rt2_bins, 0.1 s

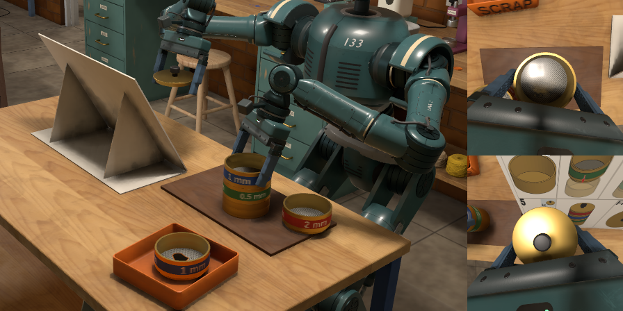R 463 -191 192, 40 10 -91, 26 -97 1, 102. L 501 119 101, 35 -9 -93, -24 -97 0, 110. Base. Camera 1450 1095 762, -62 -67 -42, -75 66 5

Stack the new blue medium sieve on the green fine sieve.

0 128 128 128 128 128 128 42 128 128 138 128 128 128 0 128 128 128
